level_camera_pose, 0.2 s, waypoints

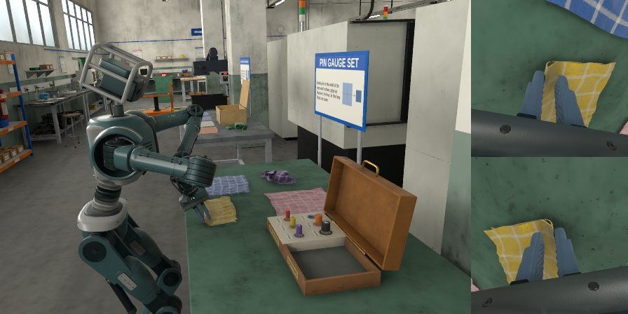R -145 605 1348, 40 91 6, -90 41 -15, 15. L -177 604 1585, 40 91 8, 90 -41 13, 15. Base. Camera 634, -1 26 97, 100 5 0
R464651587540591506410541485015 L456651646540591508590459513015 B500500500

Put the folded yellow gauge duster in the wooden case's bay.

R462644587530595505406531485015 L454645646531595506594468514015
